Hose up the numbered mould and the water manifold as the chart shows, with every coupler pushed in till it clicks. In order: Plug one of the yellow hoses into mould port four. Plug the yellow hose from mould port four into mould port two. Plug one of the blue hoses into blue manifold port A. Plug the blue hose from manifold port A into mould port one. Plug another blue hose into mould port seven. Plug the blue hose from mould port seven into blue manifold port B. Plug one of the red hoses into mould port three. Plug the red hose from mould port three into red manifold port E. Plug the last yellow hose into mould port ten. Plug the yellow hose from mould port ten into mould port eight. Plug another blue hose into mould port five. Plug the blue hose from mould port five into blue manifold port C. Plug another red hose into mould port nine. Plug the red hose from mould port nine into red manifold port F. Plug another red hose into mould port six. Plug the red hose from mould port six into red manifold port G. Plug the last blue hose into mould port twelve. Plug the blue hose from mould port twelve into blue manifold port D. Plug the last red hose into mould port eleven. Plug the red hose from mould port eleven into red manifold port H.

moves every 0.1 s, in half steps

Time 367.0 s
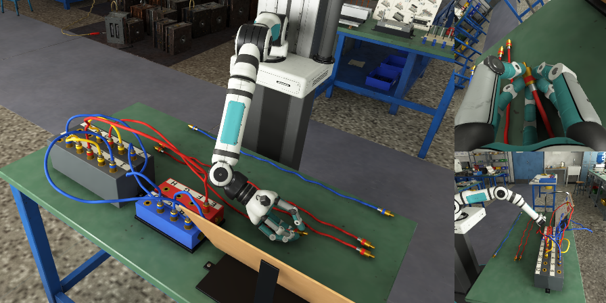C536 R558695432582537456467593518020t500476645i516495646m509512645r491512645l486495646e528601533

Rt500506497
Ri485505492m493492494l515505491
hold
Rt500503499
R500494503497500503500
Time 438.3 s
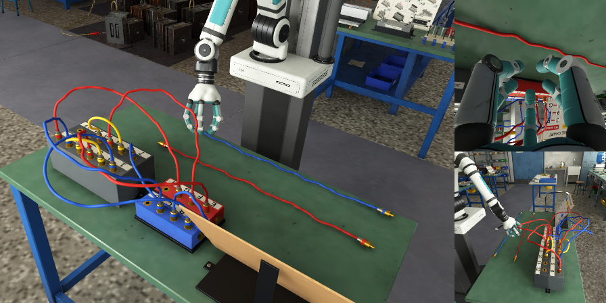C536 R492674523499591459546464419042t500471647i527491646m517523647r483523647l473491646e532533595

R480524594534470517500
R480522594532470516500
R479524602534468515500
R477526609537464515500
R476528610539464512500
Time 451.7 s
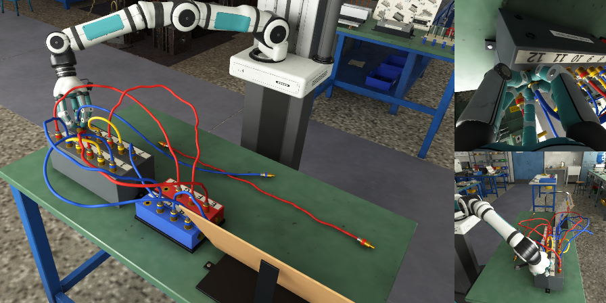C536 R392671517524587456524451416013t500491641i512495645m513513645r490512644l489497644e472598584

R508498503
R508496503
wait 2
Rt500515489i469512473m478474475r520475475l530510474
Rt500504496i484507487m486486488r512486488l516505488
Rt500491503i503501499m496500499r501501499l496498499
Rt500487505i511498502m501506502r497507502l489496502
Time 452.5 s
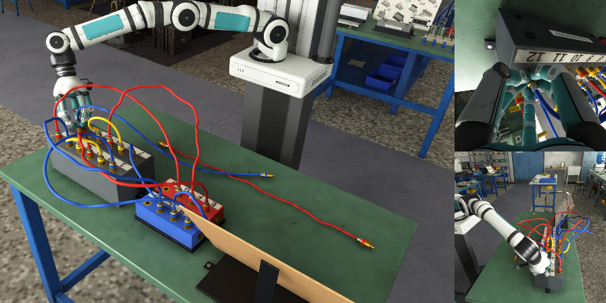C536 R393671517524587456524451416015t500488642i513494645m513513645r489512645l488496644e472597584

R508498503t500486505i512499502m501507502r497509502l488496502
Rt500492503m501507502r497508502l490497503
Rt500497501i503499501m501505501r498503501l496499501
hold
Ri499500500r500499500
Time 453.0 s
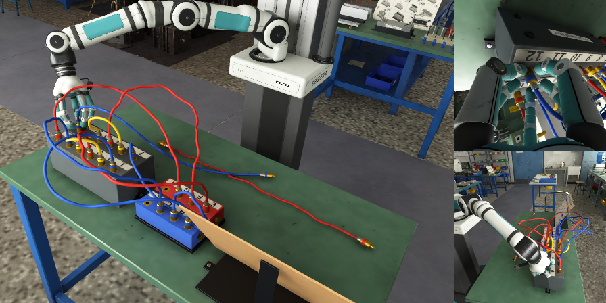C536 R393671517524586456524451416032t500478646i523492647m514521647r486520647l477492646e472597584

Rt500497502
hold
R507486504t500492502i503499500m502503500r498503500l497499500
R508462506499500501500t500489502i505498500m503505500r497504500l495499500
R503446520497502503500t500493500m504505500l496499500
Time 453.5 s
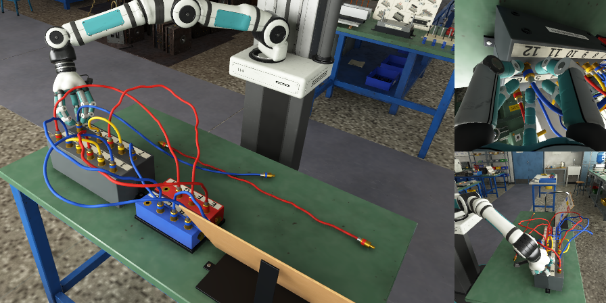C536 R393666517523586455525450417042t500470648i526491647m516524647r484522647l474491646e472595585

R492446547497500506500t500499499i503499500
R496462568497500506500t500502499
R514478575499500504500m500499499
R531488573499500504500m499497500
R543490576497500506500
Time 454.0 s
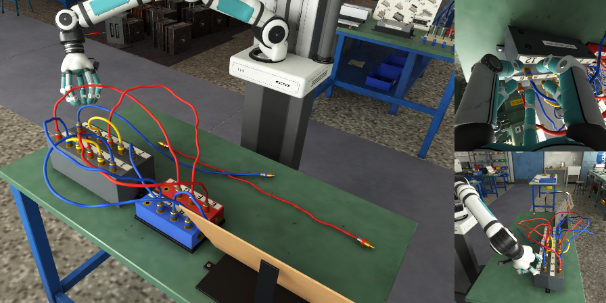C536 R395659535519586453526449418043t500471647i528491647m518525647r483523647l473491646e477576593

R555492583497500506500m499498500
R567496583497500506500
R584502566503508503500
R598506544506518497500
R616512507509528492500
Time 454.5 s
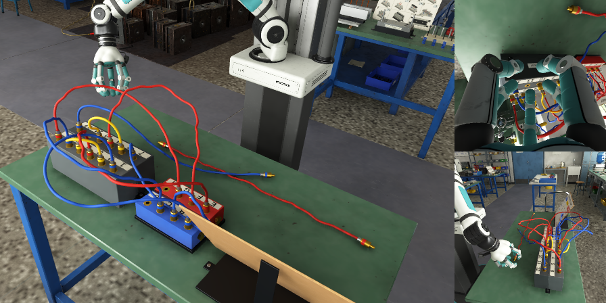C536 R416659552513587452519450415042t500471647i528491647m517523647r483523647l473491646e492553603

R628520474512540486500
R634524451514546483500
R634526448514546480500
R632526447513548479500
R631524448513548479500
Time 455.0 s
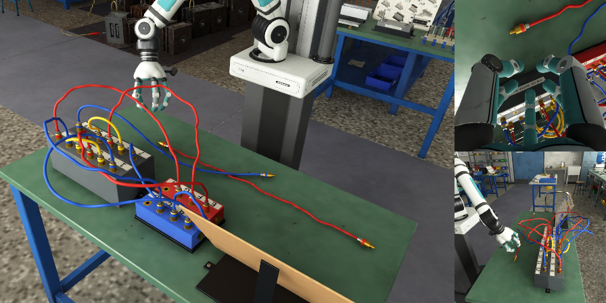C536 R451666538508591459473462412042t500471647i528491647m517524647r483523647l473491646e513539599

R631524448513548479500
R631526448514550478500
R629526450516550476500
R627524450517548478500
R621522452519546479500
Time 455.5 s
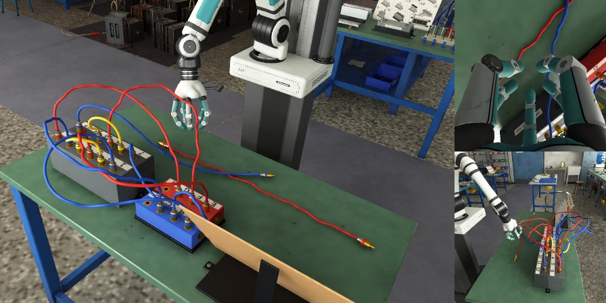C536 R486673524509595470430484430042t500471647i528491647m517524647r483523647l473491646e527535593

R617522454520546480500
R612522455520546483500
R608522456519544485500
R604520458519542488500
R604520458520542489500
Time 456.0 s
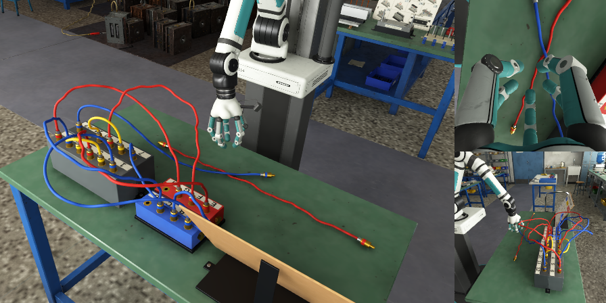C536 R516679512511598484407505463042t500471647i528491647m517524647r483523647l473491646e535537583

R605520459521544490500
R607522458521546493500
R611526456521546496500
R595534463517538497500
R560544478511524497500
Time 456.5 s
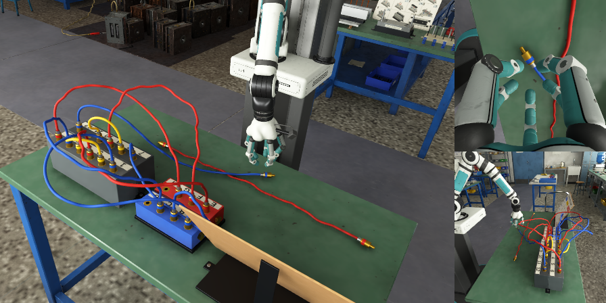C536 R543687501511599498401511501042t500471647i528491647m517523647r483523647l473491646e545543568

R526540492504514499500
R507520499
hold
hold
hold
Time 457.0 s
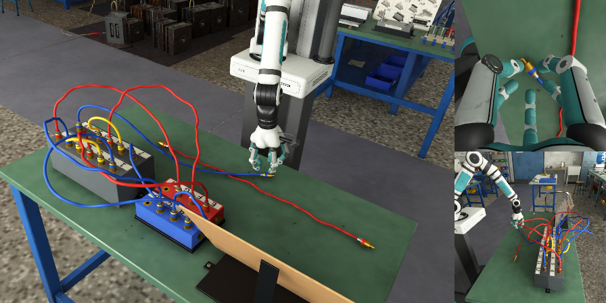C536 R545691500512599499401512506042t500471647i528491647m517524647r483523647l473491646e546547564

R496518504501496499500
R494534506500494497500
R496532504
R499518504500498500500
R500512503
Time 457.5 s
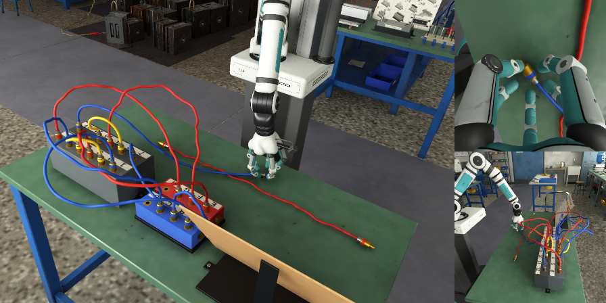C536 R545697501513599500401513503042t500471647i528491647m517524647r483523647l473491646e545550560

R501510501
R503510503
R503508503
R503506503
R503506503
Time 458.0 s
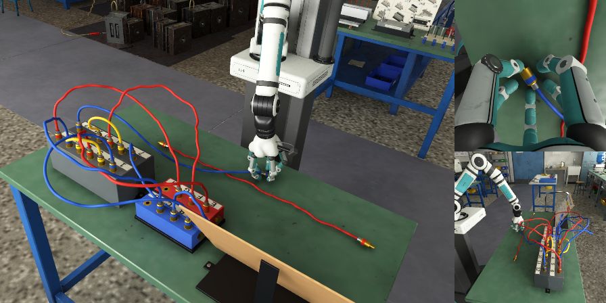C536 R545699500513599500401513503043t500471647i528491647m517524647r483523647l473491646e545551558

Rt500501500
R500504503
hold
R500502503
hold
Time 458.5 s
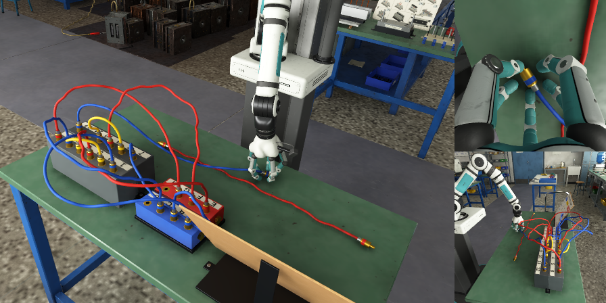C536 R546700500513599500401513503042t500471647i528491647m517523646r483523646l473491646e545552558

hold
hold
hold
hold
Rt500501500i499500500
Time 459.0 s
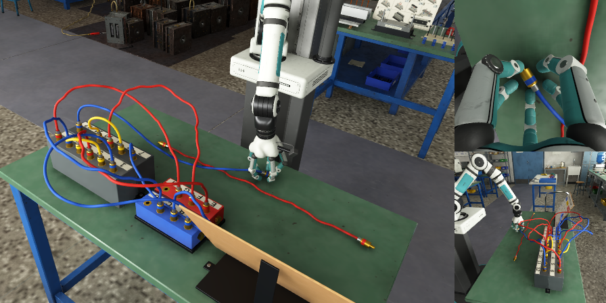C536 R546700500513599500401513503042t500471647i528491647m517523646r483523646l473491646e545552558

Rt500504500i496502500m498497500r502497500l504501500
R500502503499500499500t500505500i495502500m497496500r503496500
Rt500499500i495502500l504502500
Rt500498500i495502500m497496500r503496500l504502500
R499502504501502496500t500497500i495502500m497496500r503496500l504502500
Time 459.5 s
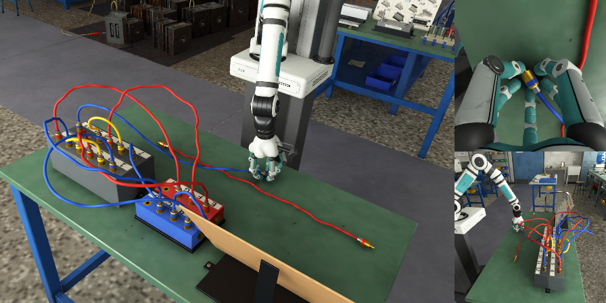C536 R546700500514599500401514503033t500473646i522493647m514519646r486518646l478493647e545552558

R496500504500504486500i495502500l505501500
R496498504498506475500i494502500m497496500r503496500l505501500
R493498504498508466500i494501500m500501500r503496500l505501500
R493498504498510460500i494502500m500501500r500501500l505502500
R493500504496510459500i494502499l505502500
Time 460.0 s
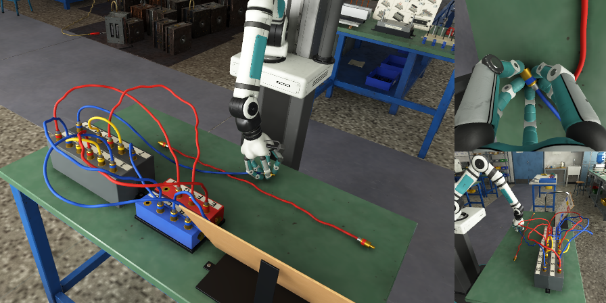C536 R545699500540592496409540509029t500472647i515495648m512516646r488515647l484495647e536554557

R494500503495510457500i499501499l505502500
R493500504495510457500t500502499i495502497m498498499r503497499l504501498
R493500504492510457500i495501497
R493500504492510457500
R493498504492512457500
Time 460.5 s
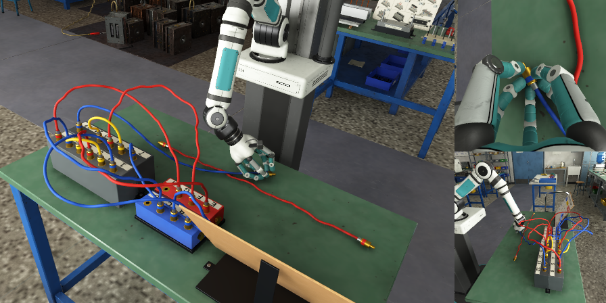C536 R544698500571569486432572513026t500473646i514495647m512515646r489514646l486496647e522563553

R494496506491512459500
R494494506491510459500
R494492506491510459500
R494490506489510463500
R497492506492506477500l501500499
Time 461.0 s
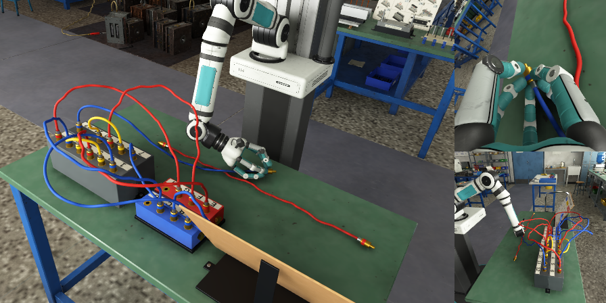C536 R543695501588539474463592511026t500474646i512496646m512514646r489514647l487496646e510575551

R500496503497502491500
hold
R500500503
hold
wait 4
Rt500503499i494502496m496496497r505494496l504502497
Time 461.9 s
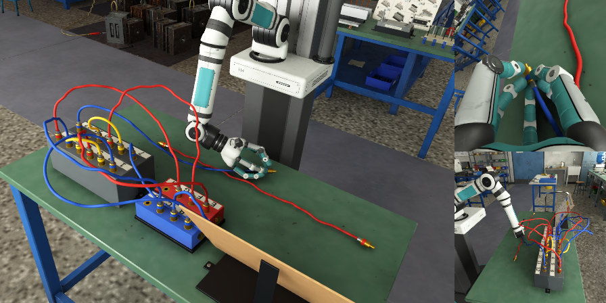C536 R543695501589537474464593511026t500474645i512496646m512514646r489514647l487496645e509577551

Rt500507498i489504494m493492495r508490494l509503495
Rt500509496i486505491m492490493r510488491l512504493
Rt500506497i487505492r509489492
hold
hold
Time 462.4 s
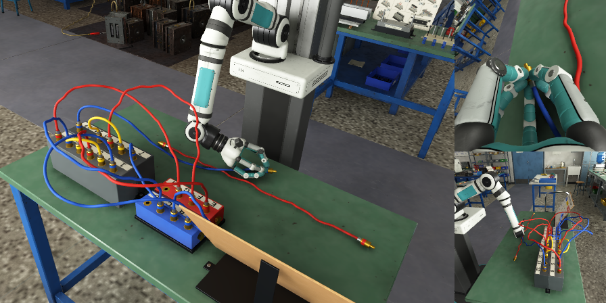C536 R543695501589537474464593511016t500482642i510495645m510511644r490512645l489495644e509577551

hold
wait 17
R501472504488496517500
R500444503477494536500
R492430500471490548500
R479436498471486553500
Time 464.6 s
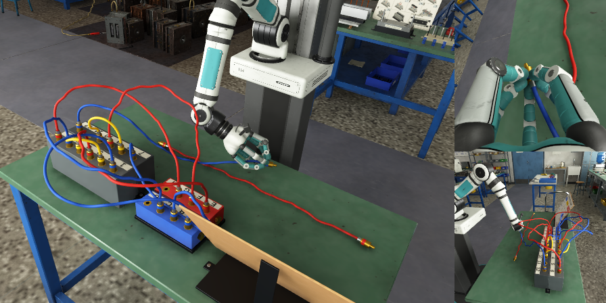C536 R542686500580552471444583497016t500482642i510495645m510511644r490511645l489495644e516561558

R459448492471484556500
R445460486474482556500
R434472483475478558500
R428478483477476556500
R425480483479476556500
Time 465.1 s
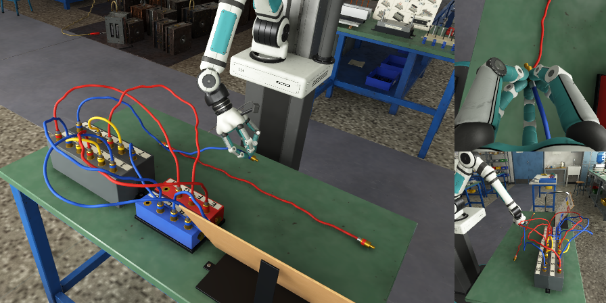C536 R526677496550580466415540467016t500482642i510495645m510511644r489511645l489495644e526545572

R422480483482476559500
R424480482485474559500m493493495
R424482482489474558500t500501500i487506492r510490493l511506493
R424484482492474558500
R424484482493472559500
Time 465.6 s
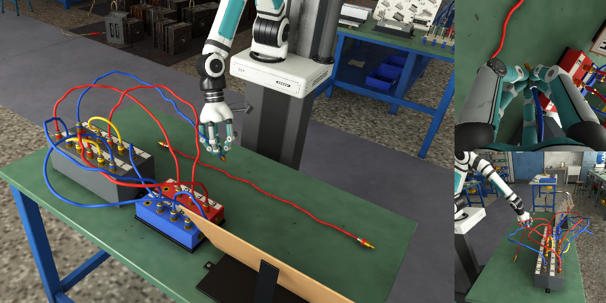C536 R504673491512592463419488443015t500483642i510494645m510511644r489511645l489495645e531540578

R430486482496474554500i486507491m492492494
R435488479499478548500r510490492
R435492474502482542500l512506493
R430494457502484537500t500501500
R429498441502488528500i486507492
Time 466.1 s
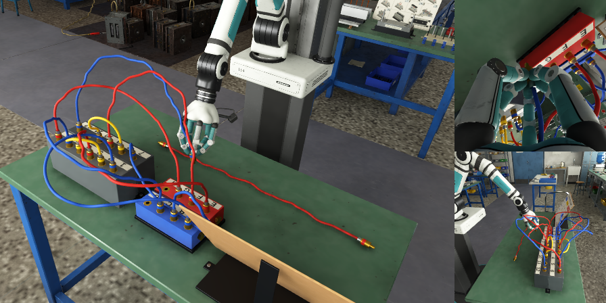C536 R484669482480590461445457429015t500483642i510495645m510511644r489511645l489494645e531542575

R436502434501494516500
R443504433r511490492
R446504433t500501500i485507491m492492494r511489492
R447504431
R449504430
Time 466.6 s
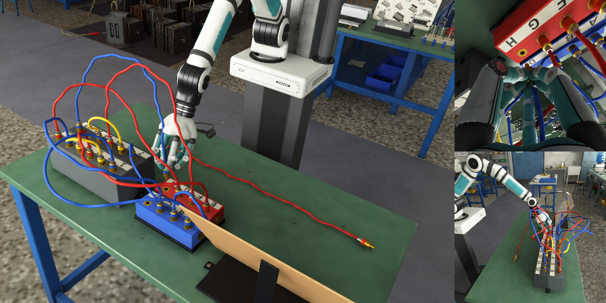C536 R468670463476589461450454427014t500484642i510494646m510510644r489510646l489494645e523554562

R450502434m492492494l513507492
R454502441499500501500t500502499
R465502456
R483500477i484508490m491492494
Rr511489492
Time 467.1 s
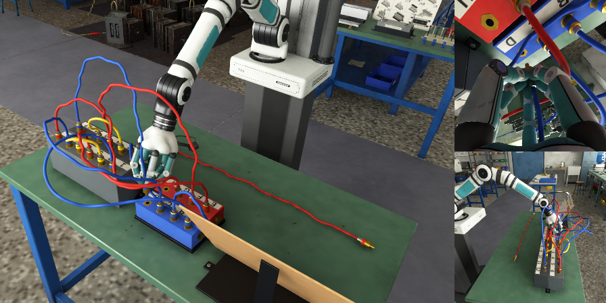C536 R458671448475589461450454427014t500484642i510494647m510510644r489510646l489494645e518566553

hold
hold
Rm492491494l514507492
hold
Rr512489491
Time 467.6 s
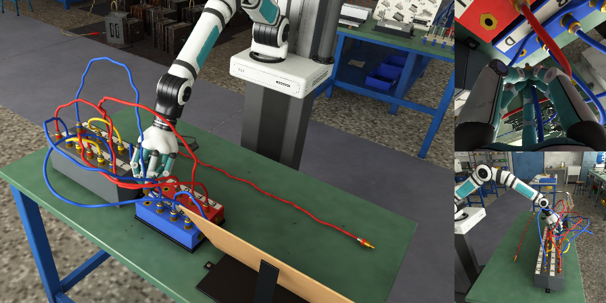C536 R458671448475589461450454427014t500484642i510494647m509510645r489510646l490494646e518565554

Rm491491493l514508491
hold
hold
hold
hold
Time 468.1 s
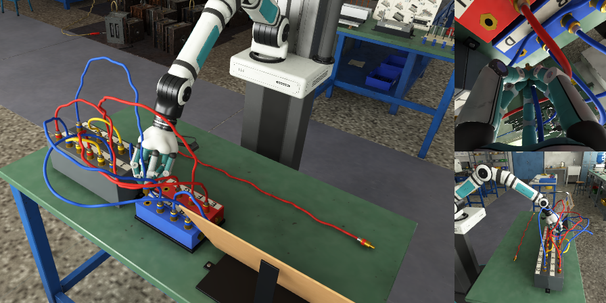C536 R458671448475589461450454427013t500484642i510494647m509510645r489510646l490494646e518565554

hold
hold
hold
hold
hold
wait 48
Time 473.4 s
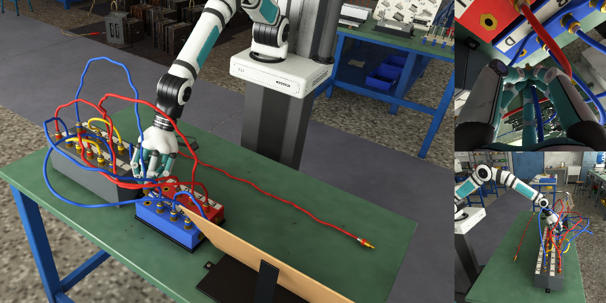C536 R458671448475589461450454427013t500484642i510494647m509510645r489510646l490494646e518565554

R500512503506500500500
R500524503511500500500
R500528503513500499500
R501524504511500500500
R501514504
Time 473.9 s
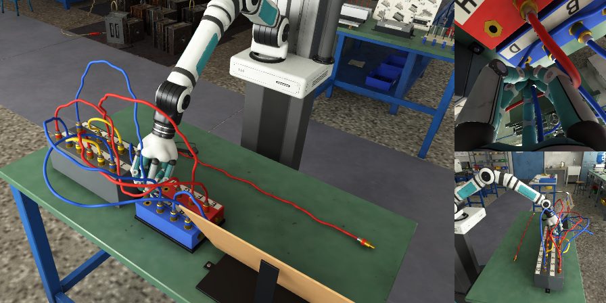C536 R458676448475592469450460423013t500484642i510494647m509510645r489510646l490494646e517571550

R500504503503500500500
hold
hold
hold
hold
